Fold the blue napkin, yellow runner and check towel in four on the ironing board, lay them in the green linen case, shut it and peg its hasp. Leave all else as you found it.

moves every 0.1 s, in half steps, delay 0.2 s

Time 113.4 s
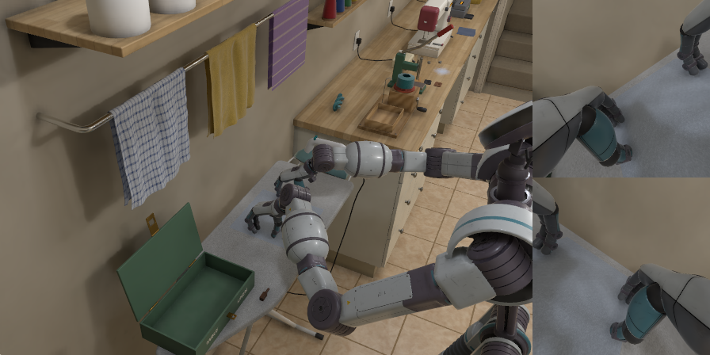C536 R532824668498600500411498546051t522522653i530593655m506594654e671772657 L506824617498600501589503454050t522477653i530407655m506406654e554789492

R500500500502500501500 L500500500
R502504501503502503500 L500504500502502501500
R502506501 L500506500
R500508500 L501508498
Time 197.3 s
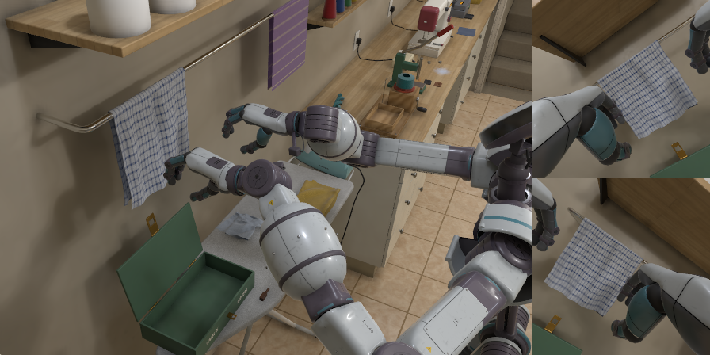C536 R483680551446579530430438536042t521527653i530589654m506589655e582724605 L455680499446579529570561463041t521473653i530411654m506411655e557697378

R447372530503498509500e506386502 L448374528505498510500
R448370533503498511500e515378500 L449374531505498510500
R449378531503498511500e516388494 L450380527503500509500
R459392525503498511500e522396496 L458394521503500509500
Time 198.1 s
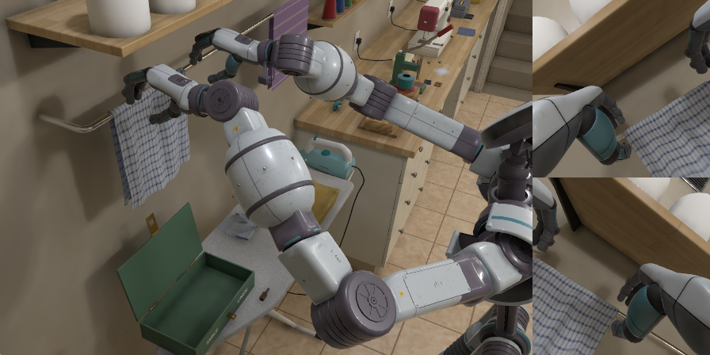C536 R464634561439572534436430533042t521527653i530589654m506589655e584676602 L436634508438571533563570467041t521473653i530411654m506411655e542677401

hold
R499498502499500502500
R501500502
R494502507 L494500505
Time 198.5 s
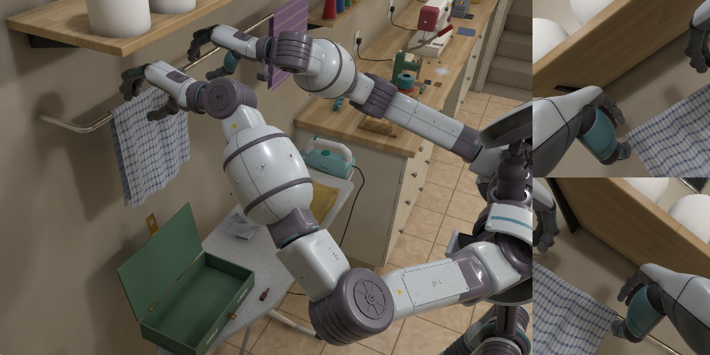C536 R463633561438571533437430533042t521527653i530589654m506589655e585675602 L436634508438571533563570467041t521473653i530411654m506411655e541677402

R480502511e502494499 L482500511
R465504519e507480498 L468502517
R455502526499500502500e506478495 L458504523499500502500
R452504529e504482495 L456506522
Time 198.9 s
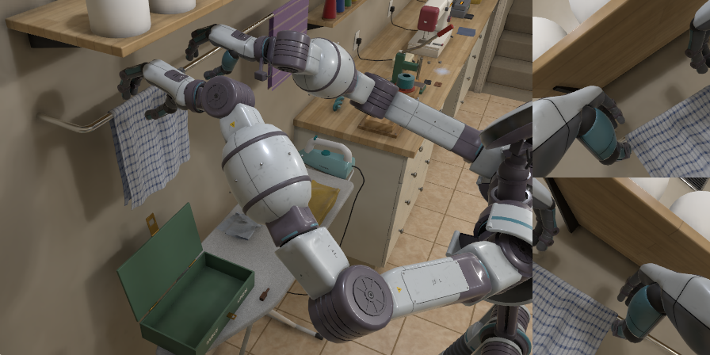C536 R461633562438571533437429533042t521527653i530589654m506589655e585675602 L434633509438571533563570467041t521473653i530411654m506411655e541676404

R455510526e504482495 L460512523
R465514521e504490499 L465514519
R473518515e504492501 L471518514
R475526513e505492504 L476526512
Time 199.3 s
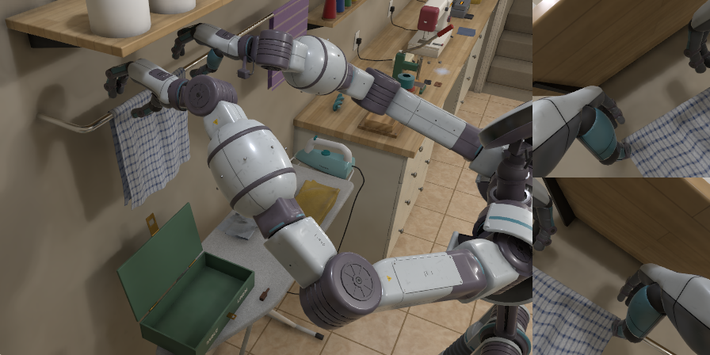C536 R451635568438571533438429533042t521527653i530589654m506589655e586670601 L425635514438571533563571467041t521473653i530411654m506411655e537675410

R475526513e503494503 L476528512
R478524510e499502502 L478524512
R482524511 L481524509
R487514509 L488514507
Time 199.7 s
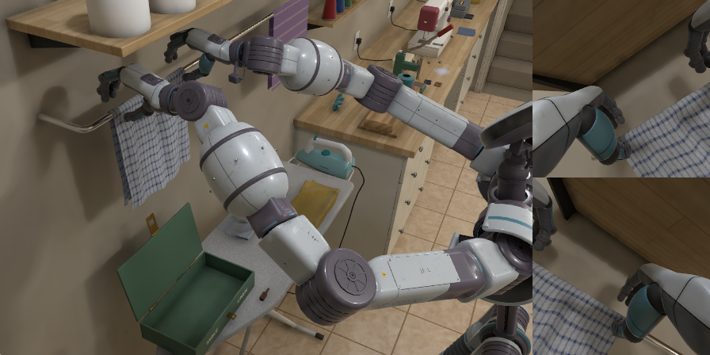C536 R446640570437570533438429533042t521527653i530589654m506589655e586668601 L420640517437571533562571467041t521473653i530411654m506411655e536676413

R495502503
hold
hold
hold
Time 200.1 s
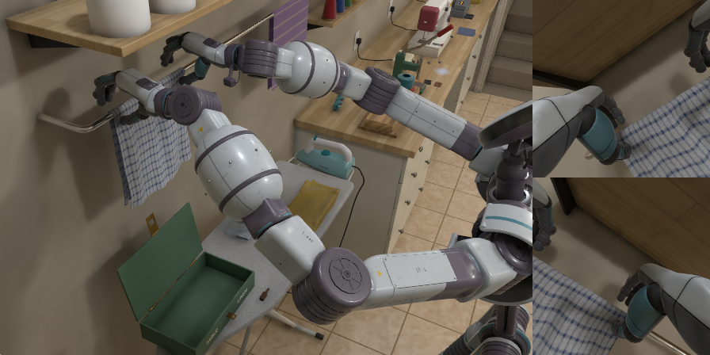C536 R444642572437570533438429533042t521527653i530589654m506589655e586670601 L417642518437571533562571467041t521473653i530411654m506411655e534677415

hold
L498504501
R496504501 L496504501
L498502501
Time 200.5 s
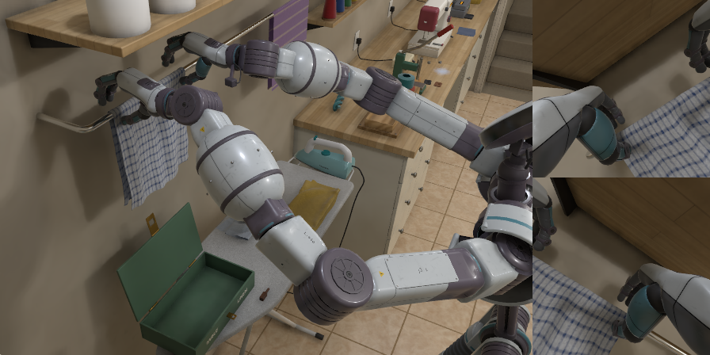C536 R445642572437570533438429533042t521527653i530589654m506589655e586670601 L418642518437570533562571467041t521473653i530411654m506411655e534677415

R500500500
hold
hold
hold
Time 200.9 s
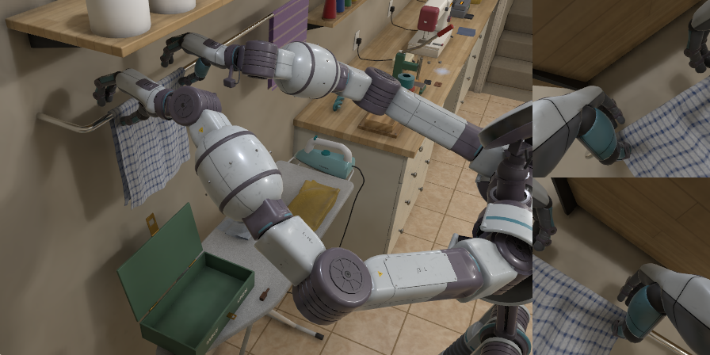C536 R444643572437570533438429533042t521527653i530589654m506589655e586670601 L417643518437570533562571467041t521473653i530411654m506411655e534678415

hold
hold
hold
hold
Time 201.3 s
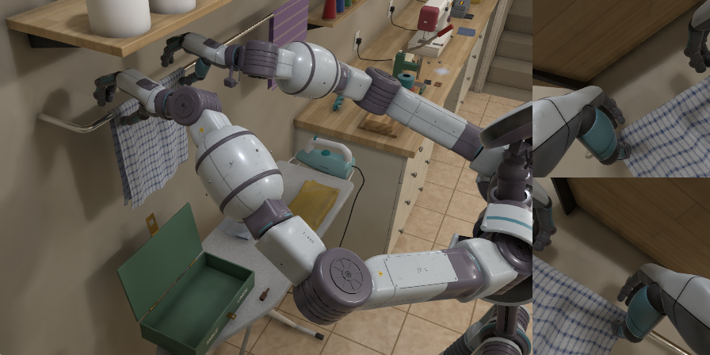C536 R444643572437570533438429533042t521527653i530589654m506589655e586670601 L417643518437570533562571467041t521473653i530411654m506411655e534678415

hold
Rt500502501i500497500m500497500 Lt500497500i500503500m500504500
Rt500504501i500495500m500495500 Lt500495500i500504500m500505500
Rt500504500m500495500 Li500504500m500505500
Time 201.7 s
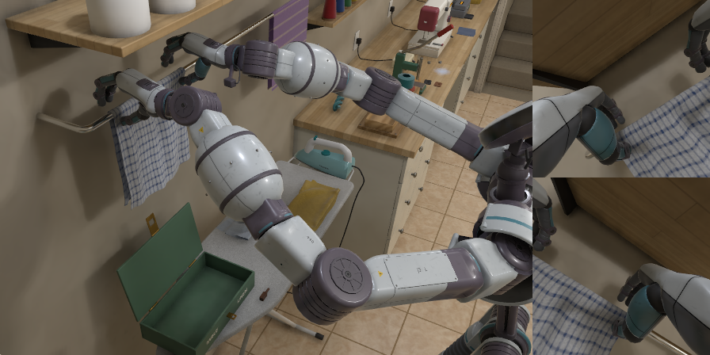C536 R444642572437570533438429533042t521527653i530589654m506589655e586670601 L417643518437570533562571467041t521473653i530411654m506411655e534678415

Rt500505500i500495500m500495500 Lt500496500i500504500m500505500
Rt500505500i500495500m500495500 Lt500497500i500504500m500505500
Rt500505500i500495500m500495500 Lt500497500i500504500m500505500
Rt500506500i500495500m500495500 Lt500497500i500504500m500505500
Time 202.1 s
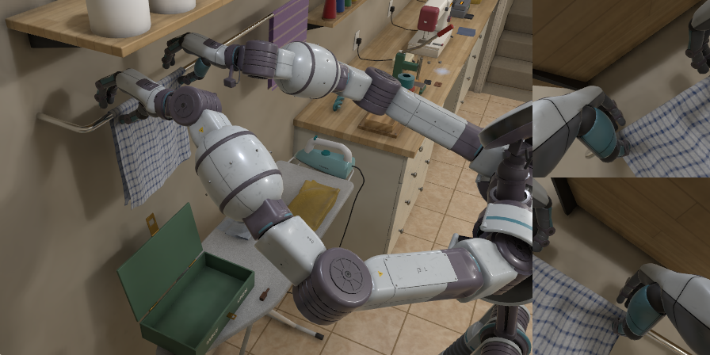C536 R444643572437570533438429533033t521531653i530584655m506584655e586670601 L417643518437571533562571467031t521468653i530416654m506417655e534678415

Rt500502499i500495500m500495500 Lt500497500i500505500m500505500
Ri500495500m500495500 Lt500496500i500505500m500506500
Ri500495500m500495500 Lt500496500i500505500m500506500
Ri500495500m500495500 Lt500495500i500505500m500506500
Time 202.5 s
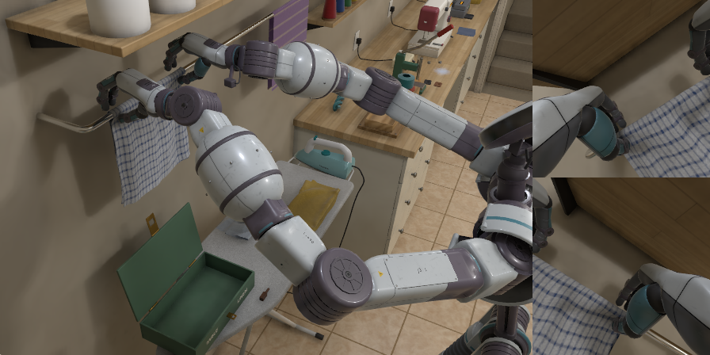C536 R444643572437570533438429533025t521532654i530577655m506577655e586670601 L417643518437570533562571467022t522465653i530421655m506423655e534678415

Ri500495500m500495500 Lt500494500i500505500m500506500
Ri500495500m500495500 Lt500499499i500505500m500507499
Ri500494500m500494500 Li500505500m500503498
Ri500494500m500494500 Lt500498499i500506500
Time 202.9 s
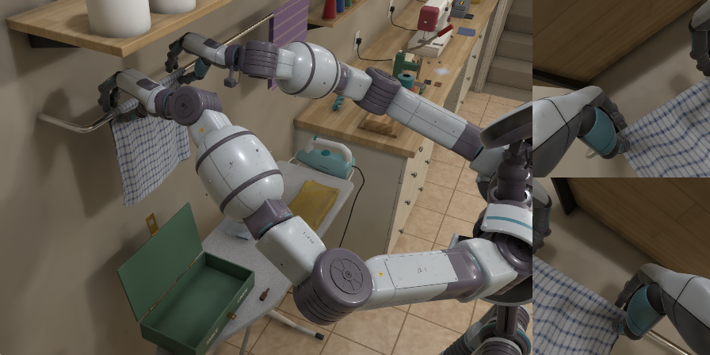C536 R444642572437570533438429533019t521531653i530570655m506570655e586670601 L417643518437570533562571467016t521465654i530428655m506428656e534678415

Ri500494500m500494500 Li500507500
Rt500504500i500494499m500496499 Li500508499m500502499
Rt501510499i499493498m500496498 Lt500494499i500506498m500503499
Rt501517497i499489496m501493496 Lt501488498i499510496m500505498
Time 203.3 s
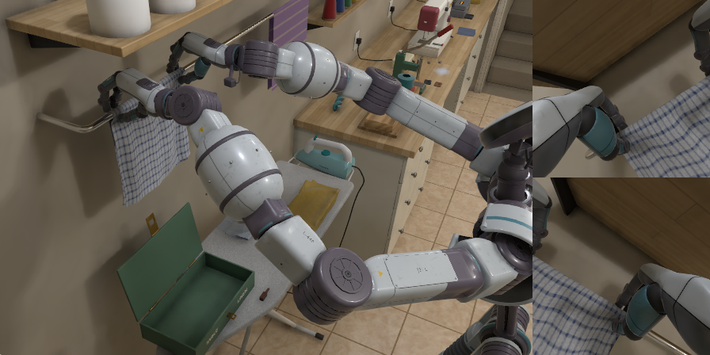C536 R444642572437570533438429533016t521530654i530566656m506566656e586670601 L417642518437570533562571467016t521466654i530430657m506429655e534678415

Rt502521496i499486495m501491496 Lt501483496i499513495m500507498
Lt501482495m500507497
Rt502520495 Li500514495
Rt502521495i499485495m500490496 Lt502483496m501508497
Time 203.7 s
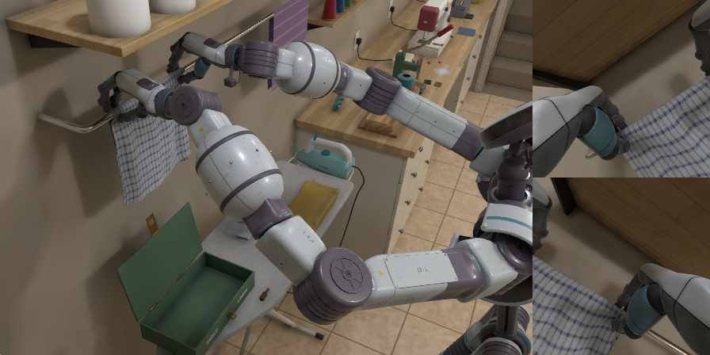C536 R444642572437570533438429533014t521532654i530566656m506567656e586670601 L417643518437570533562571467014t521465654i530430656m505429656e534678415

hold
hold
hold
R503498497 L505496497
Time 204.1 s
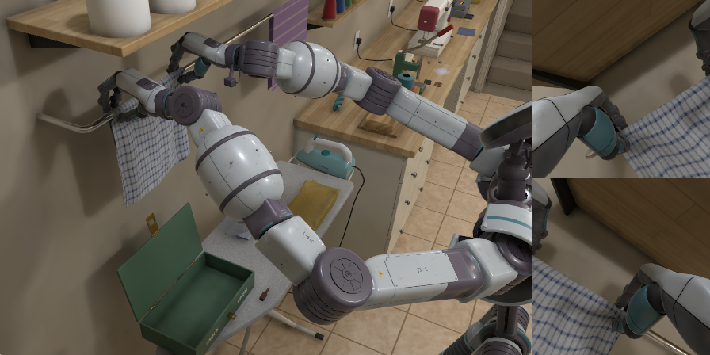C536 R444642572437570533438429533014t521531654i531565656m505566657e586670601 L417643518437570533562571467014t522464654i531430656m506429656e534678415

R508492494 L510490495
R513486491i498485495 L512486493t501482496i498515495
R518482489 L517480491
R522476488t502523495m502490496 L522476488
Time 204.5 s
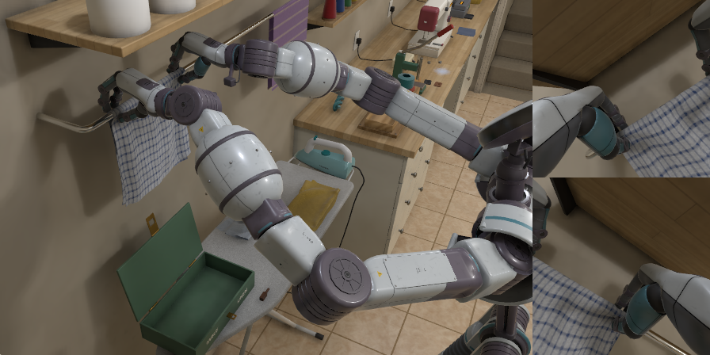C536 R444642572437571533438429533014t521531654i531565656m505566657e586670601 L417642518437571533563571467014t522465654i531430656m506429656e534678414

R527472485 L527472485i500515495m500509497
R530470482m501490495 L527476485t501480495i500515495
R522486490 L520488487i500508497m500503499
R517496491 L518496489t502488496m500502499
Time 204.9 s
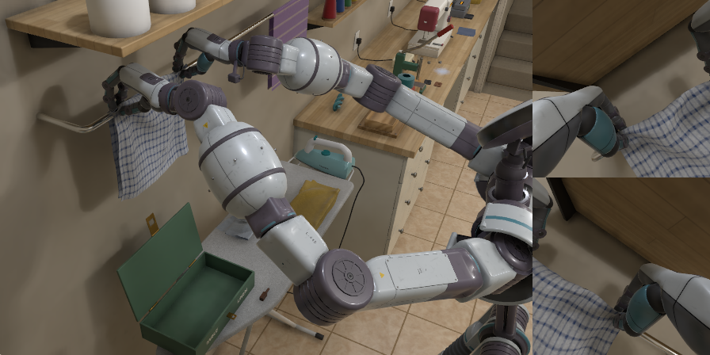C536 R446639570437570533438429533001t521537654i529558653m506560655e586668601 L420639516437570533562571467000t522457653i529439654m506436653e535677413

R525490487e511484512 L525490485i499510496
R542480479t501515496 L540482479501500498500
R556474473501500498500 L557474475
R568492481499500496500 L568490481499500498500e520498466
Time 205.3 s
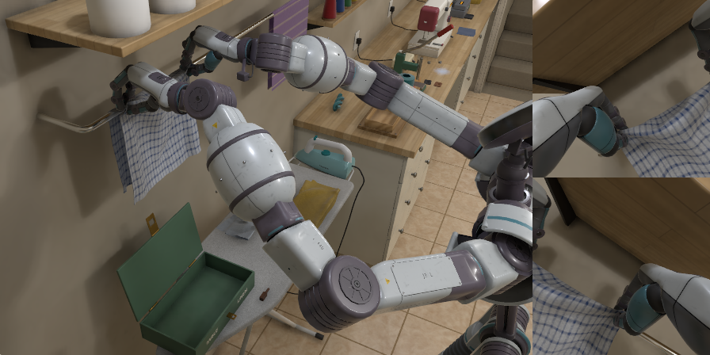C536 R452636567437570533438429533000t522540653i529558653m506558653e588667603 L425637513437571533562571467000t521456652i530438654m506439653e537677409

R573512493498500493500 L571508492497500495500
R580528505495502490500e526506554 L577524502495500490500
R587536509493502488500e530506559 L588534507493500488500
R598534508493500488500e532506560 L596534506493500488500
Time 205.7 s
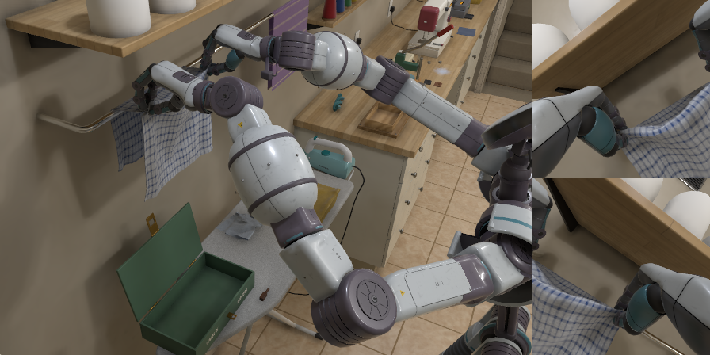C536 R468635563438572532436430533000t522541653i529559654m506558653e592665608 L441635509438572532564570467000t521456652i530438654m506439652e542677402

R606534502495500488500e531510555 L601532503495500488500
R603536504495500488500e531512551 L601532503495502488500
R596542508494502486500e529516548 L594542507493502488500
R584556519494502486500e527526550 L580556518493500488500
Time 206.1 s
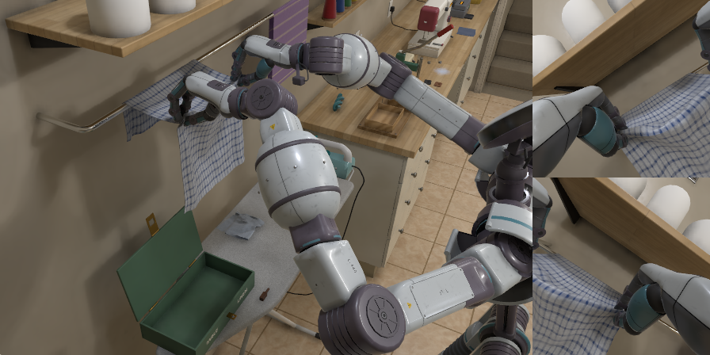C536 R488642564443577529432436536000t522541653i529559654m506558653e598667621 L460642510444577529569563465000t521456652i530438654m506439652e546679395

R571566528494502486500e528532552 L569566529493500488500
R561574539494500486500e530540553 L560574537493500488500
R556578544494500486500e534546554 L558578542493500488500
R553586547493502488500e535552556 L553584547493500488500
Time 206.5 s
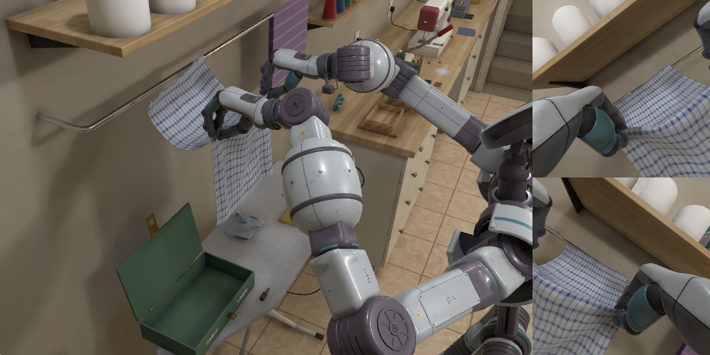C536 R505654568449582526428443538000t522541653i529559654m506558653e605673632 L477654513449582526573557462000t521456652i530438654m506439652e548681391

R550592550495502488500e539558558 L550590550495502488500
R543598552495500488500e544564557 L543596552495502488500
R540596554495500488500e548560554 L540594554495500490500
R540600556493500488500e553562552 L538598555493500489500
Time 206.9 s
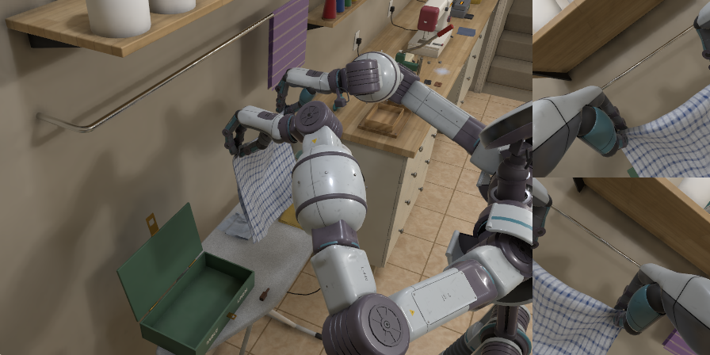C536 R516673577455586524424449540000t522541653i529559654m506558653e612684644 L488673523456587523577550460000t521456652i530438654m506439652e547682392

R540602556493500488500e556566550 L540602556493500488500
R540594556495500488500e561560547 L542594556495500490500
R542596554495500488500e564558544 L544598555495500490500
R542598554495500488500e568558543 L542598554495500490500
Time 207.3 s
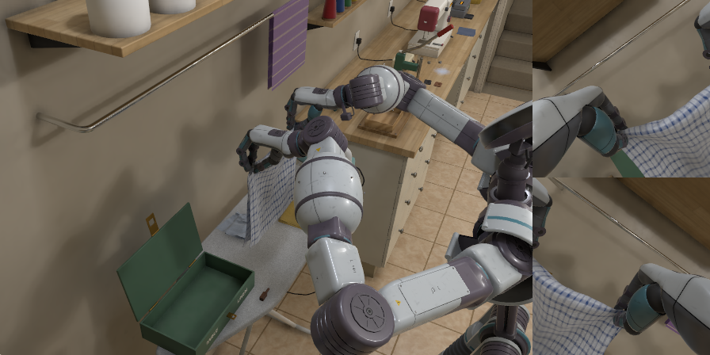C536 R525693588461590520420457542000t522541653i529559654m506558653e624697656 L497693534462590520580543458000t521456652i530438654m506439652e542683398

R540598554495500490500e571556540 L540596554495500490500
R540598554495500490500e576554538 L540596554495500488500
R540598554493500489500e580552532 L540596554495500490500
R542596554495500490500e583548529 L540596554495500490500
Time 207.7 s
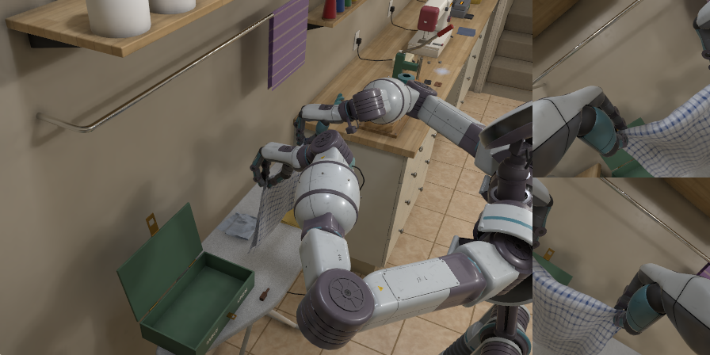C536 R534714599468593517417464543000t522541653i529559654m506558653e638709665 L506714546468593516583536457000t521456652i530438654m506439652e536685408

R540594554495500490500e582544525 L541594552495502490500
R535582544495500490500e570534519 L535582544497500491500
R526558533 L526558533497500495500
R514532517499500498500 L514532517
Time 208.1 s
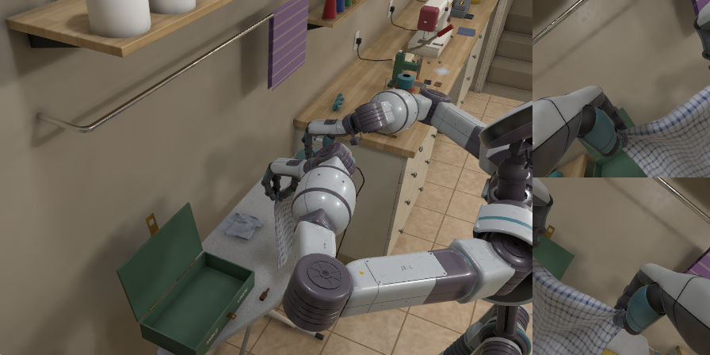C536 R543734611475596513415471544000t522541653i529559654m506558653e655720671 L515734556475596513585528455000t521456652i530438654m506439652e529689421

hold
L501500498
hold
hold
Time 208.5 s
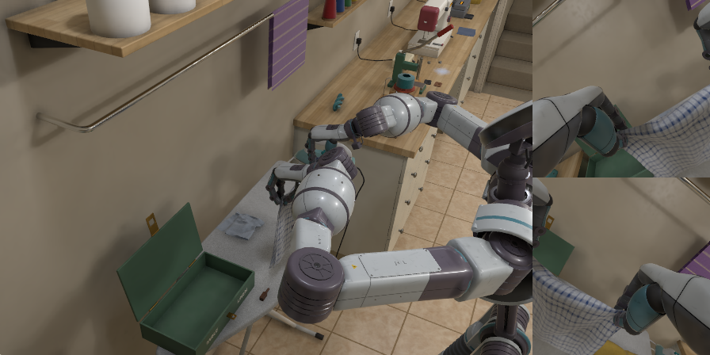C536 R545740614476596512415473545000t522541653i529559654m506558653e663723673 L517739560477596512585526455000t521456652i530438654m506439652e526691427

L499500502
hold
R502498501 L502498501
hold
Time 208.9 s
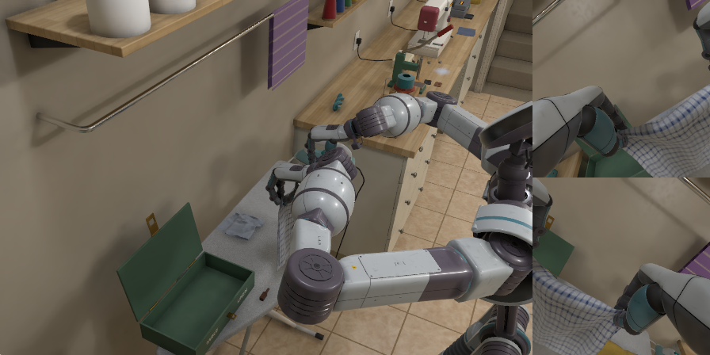C536 R545740614476596512415473545000t522541653i529559654m506558653e662723672 L517740560477597512586526455000t521456652i530438654m506439652e526691427

hold
hold
hold
hold
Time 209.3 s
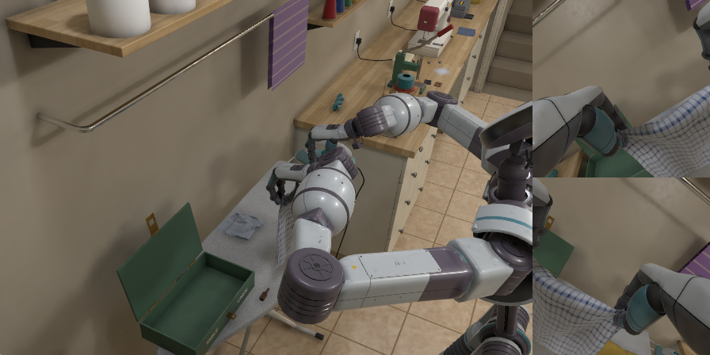C536 R545739614476596512415473545000t522541653i529559654m506558653e663723673 L518739560477597512585526455000t521456652i530438654m506439652e526691428

hold
hold
hold
hold
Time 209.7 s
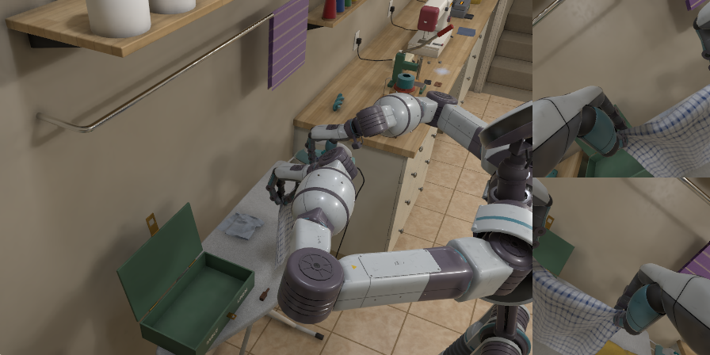C536 R545739614476596512415473545000t522541653i529559654m506558653e663723673 L517739560477597512586526455000t521456652i530438654m506439652e526691428

hold
hold
hold
hold
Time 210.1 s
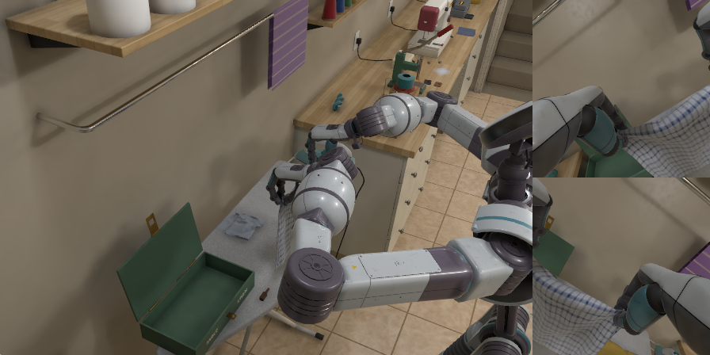C536 R545739614476596512415473545000t522541653i529559654m506558653e663723673 L517739560477597512585526455000t521456652i530438654m506439652e526691428

hold
hold
R503518497t502521493i500488495m501496498 L502518499t503482494i499514495m500503499
R506538493499500498500t502524491i500486493m501495497 L504538495t503478492i499516493m501504498e499514496
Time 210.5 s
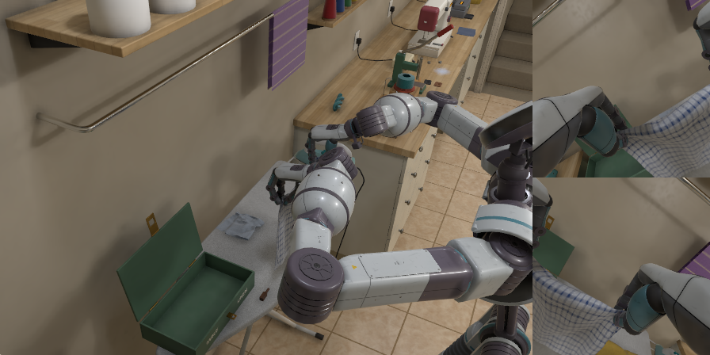C536 R545739614476596512415473545000t522541653i529559654m506558653e663723673 L517739560477597512586526455000t521456652i530438654m506439652e526691428

R509558492t502524491i499485493 L507558492i498517493m501505498e498522493
R509560492 L507560492t503477492e498528493
R506568493i496486494 L504568493e496534493
R496564499i493489495 L497564497m500505498e496534499
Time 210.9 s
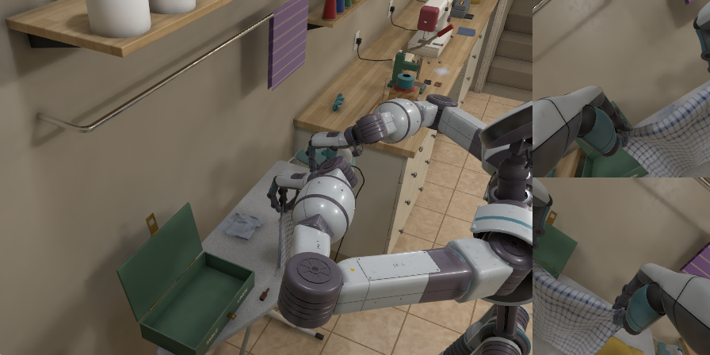C536 R547748613477597512414475545000t522543653i535558653m507557652e664726672 L518748559477597512585526455000t521455652i533441654m507440652e526694427

R484562506 L482562505e495530503
R471560514 L469560514t504477492e494530507
R458556521i496487494 L458556521e493528515
R453556524t504523492 L453556524e492526519
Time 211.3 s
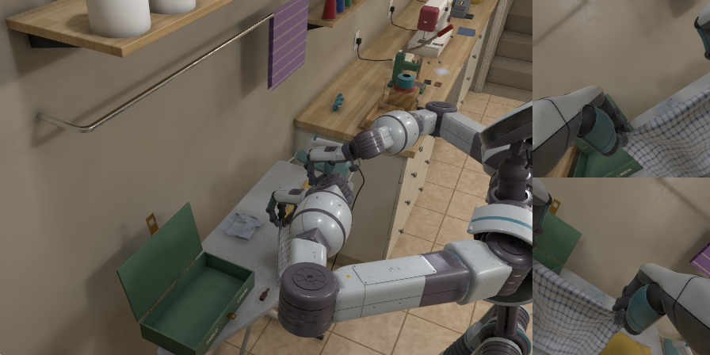C536 R546760612478597512414475545000t520543652i532557653m507558653e665732672 L517760558477597512586526455000t520455652i533441654m506440653e525701427

R453554526 L453554526m500506497e492526519
R453552526i495490495 L453554524t504476491e494526519
R451550525 L451550525502500501500e494524521
R451550525 L449548524e493524523
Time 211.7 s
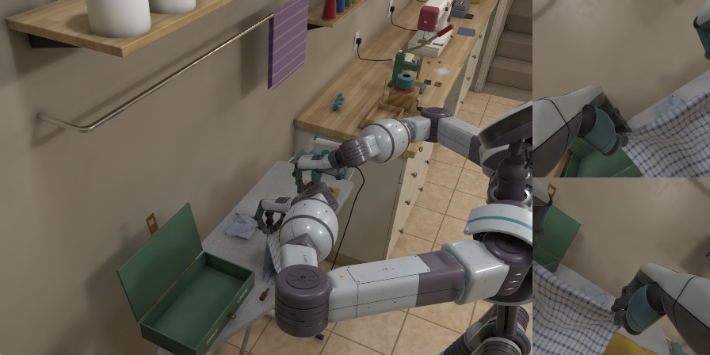C536 R536773618478597512414475545000t520543653i535555652m507558653e663737670 L507773564477597511586526455000t520455653i533441654m506440653e524706431

R448546526i495489495 L446546526e493524523
R443538529 L445540530e494520525
R441532530i496486494 L443534531e495516530
R441532530m500493497 L441530530e495514532
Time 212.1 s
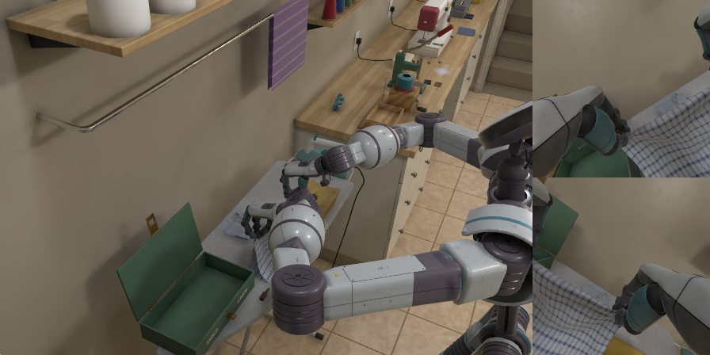C536 R525783623478597512414475545000t519544652i531559654m507559653e658742668 L496783569477597512586525455000t520455652i533441654m505440653e522711436

R438528532 L438528532e495514532
R436524533i500485493 L436526531e494514534
R436522533 L434522532e494512536
R441522530 L439520528e496512534
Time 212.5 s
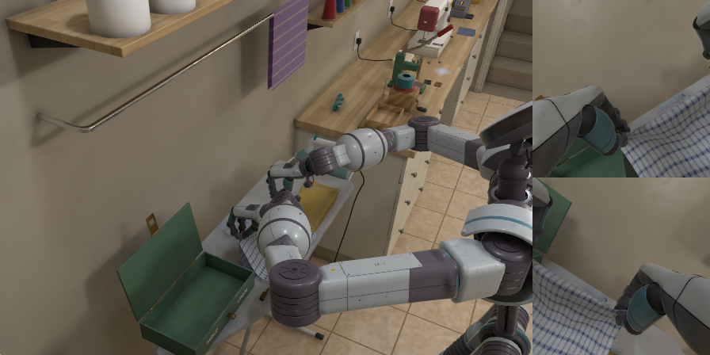C536 R513789630478597512414475545000t518543652i528559654m506559654e652744665 L484789576478597512586525455000t520455652i533441654m505440653e521714443

R475518513501500504500 L475516513503500503500
R514512494504500507500 L514512494504500507500
R549514475505500510500 L549514475505500510500
R564510467505500510500e548518514 L564512467505500510500e505520462
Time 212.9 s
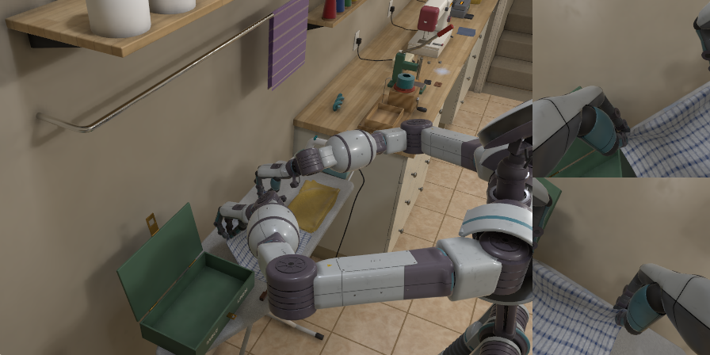C536 R504794634477597512414474545000t519544652i530559654m506559654e646745662 L475793580477596513585527455000t520455652i533441654m505440653e520716449

R567514466503500509500e548514512 L565514465504500507500e506516464
R562526468 L562526468503500505500e507518471
R555534470499500502500 L555534470
R552538472 L554538474
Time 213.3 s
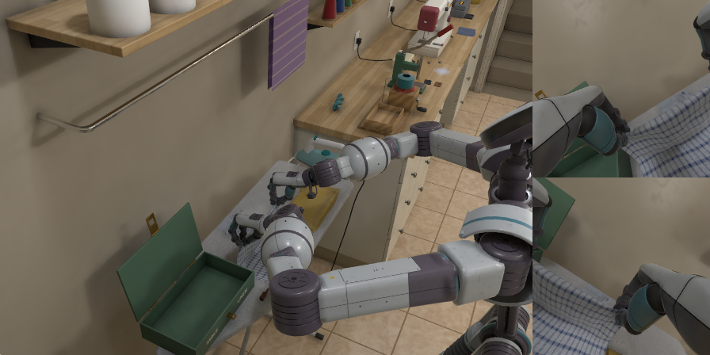C536 R516796628471594515416467544000t519544652i531559654m506559654e655749664 L488796574471594516584533456000t520455652i533441654m505440653e522720443

R554540474 L552538474
R552540474e531516501 L552538474e507522485
R547540474e525516499 L547540474e505520489
R542542477e524518497 L542542477e507522492
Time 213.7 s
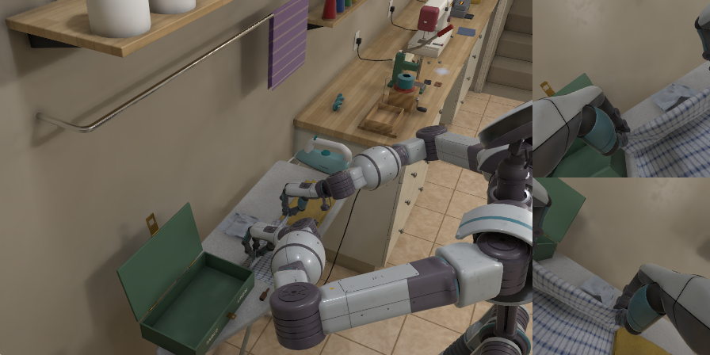C536 R527804622470594515417466544000t519544652i530559654m506559654e663754665 L499804568470594516583534456000t520455652i533441654m505440653e523726438

R534542483e522518496 L535544481500500500500e506526493
R527540485e518518495 L527540487e505524497
R524542488e514518494 L522542488e504524499
R522542490e512518493 L520540489e504524499
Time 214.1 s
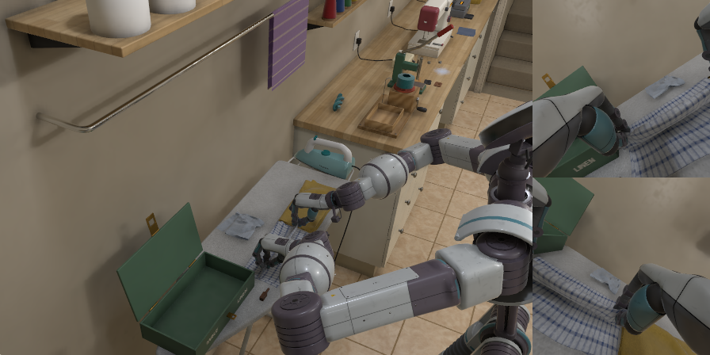C536 R536812618470594515417466544000t519544652i530559654m506559654e668758664 L507812564470594517583534457000t520455652i533441654m505440653e525731436

R517532493e510514495 L517534491e504520499
R513526491e507510496 L514526494t504477492m501505498
R507514496t505516495i499493497m501500498 L507514496t503484494i497508496m501499499
Rt503503499i499508500m500511500 Lt502498498i497492500m500489501
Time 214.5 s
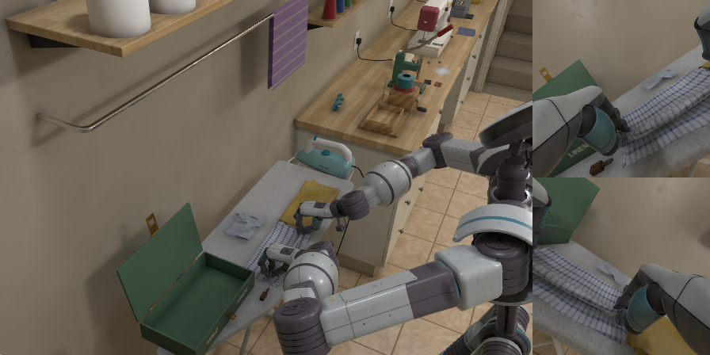C536 R539820616470594515417467544000t519544652i530559654m506559654e671761663 L511820562470594516583534456000t520455652i533441654m505440653e526736435

Rt503494501i499517502m500519502 Lt501507500i498484500m500488500
Rt503491501i499517501m500517501 Lt502509501i499482501m500485501
Ri500515500 Lt501510502i499484500m500489501
Rt500496501i500506500 Lt500504501i499493500
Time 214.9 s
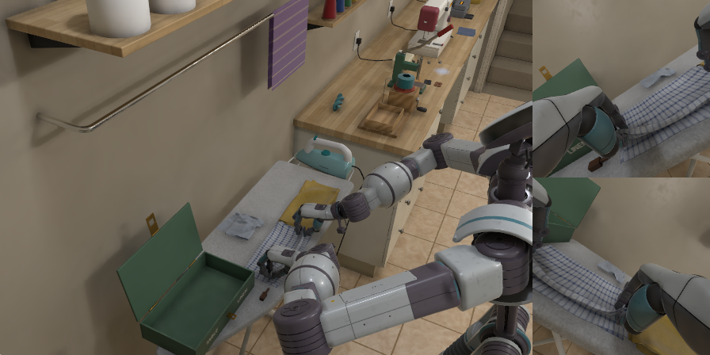C536 R540821615470594515417467544009t521542652i530570655m506574655e672762663 L512821561470594516583534456007t521457652i530431654m506430653e526736435

Ri500502500 Li500499500
Li500501500
Rt500501500
hold
hold
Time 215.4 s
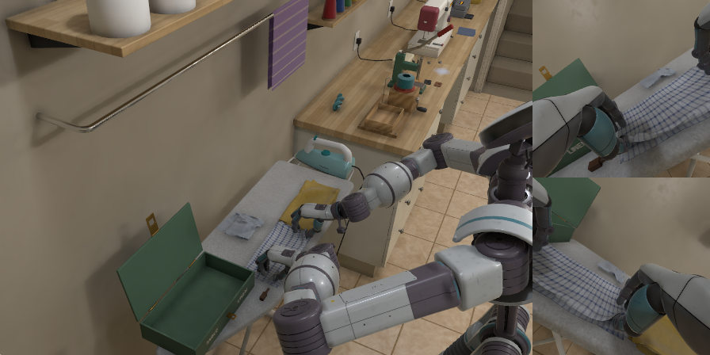C536 R540821615470594515417467544022t521537654i530580655m506580654e672762663 L512821561470594516583534456022t521464653i530421654m506421654e526736435

hold
hold
R499500498 L501500498
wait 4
R504486499t500497500i500503500m500503500 L502488499t500504500i500496500m500496500
R507472498t500493500i500506500m500506500 L506474495t500507500i500492500m500492500
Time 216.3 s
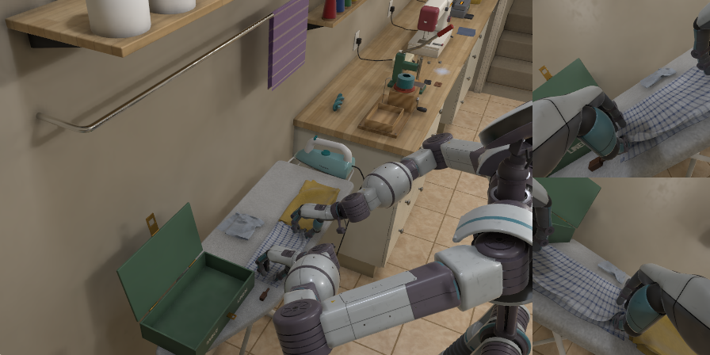C536 R540821615470594515417467544022t521537654i530580655m506580654e672762663 L512821561470594516583534456022t521464653i530421654m506421654e526736435

R509458497t500491500i500509500m500509500 L507458496t500509500i500491500m500491500
R509454498t500500499i500499500m500499500 L509454498498500499500t500501500i500499500m500500501e495474496
R501450511t500502500i500498500m500498500 L500450513497500497500t500497500i500503500e491468508
R488450526499500496500 L490450526495500494500m500504500e488466519
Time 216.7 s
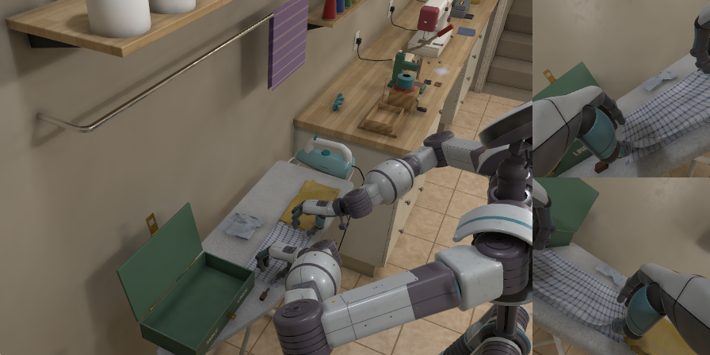C536 R542815614470594515417467544037t521530654i530587655m506587654e672760664 L513815560470594516583534457038t521471653i530413654m506413654e526735433

R474452538497500491500 L475450541494500492500t500498500e486464531
R465452546495500490500 L469452549495500490500e484462539
R462448549495500490500 L465448554495500488500e485460543
R467450548495500490500 L468450551495500488500e487462544
